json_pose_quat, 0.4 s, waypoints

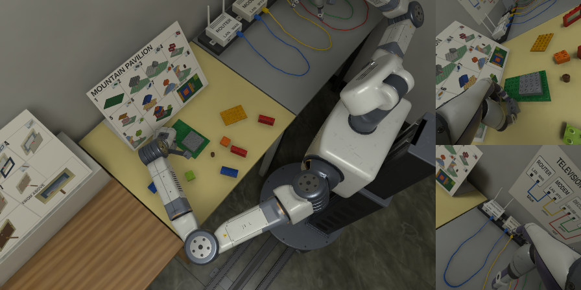R 401 -399 255, 0 0 -100, 100 0 0, 96, tips 15 -12 123, 21 106 124, 4 106 125, -13 107 122, -28 104 102. L 559 269 61, 0 -1 -100, -44 90 -1, 14, tips 15 -26 124, 16 -67 125, 6 -44 64, -10 -41 57, -21 -41 52. Base. Camera 148 585 1252, 21 -32 -92, -83 -56 0
{"right": {"position": [0.401, -0.399, 0.255], "rotation": [0.000, 0.707, 0.707, 0.000], "gripper": 0.096, "thumb": [0.015, -0.012, 0.123], "index": [0.021, 0.106, 0.124], "middle": [0.004, 0.106, 0.125], "ring": [-0.013, 0.107, 0.122], "little": [-0.028, 0.104, 0.102]}, "left": {"position": [0.559, 0.269, 0.061], "rotation": [0.001, 0.227, -0.974, 0.003], "gripper": 0.014, "thumb": [0.015, -0.026, 0.124], "index": [0.016, -0.067, 0.125], "middle": [0.006, -0.044, 0.064], "ring": [-0.010, -0.041, 0.057], "little": [-0.021, -0.041, 0.052]}, "base": [0.000, 0.000, 0.000]}

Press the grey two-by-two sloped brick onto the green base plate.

{"right": {"position": [0.402, -0.400, 0.255]}, "left": {"position": [0.567, 0.206, 0.066], "rotation": [0.006, 0.009, -1.000, 0.009], "gripper": 0.000, "thumb": [0.016, -0.044, 0.119], "index": [0.018, -0.051, 0.120], "middle": [0.006, -0.045, 0.063], "ring": [-0.010, -0.043, 0.056], "little": [-0.021, -0.042, 0.051]}}
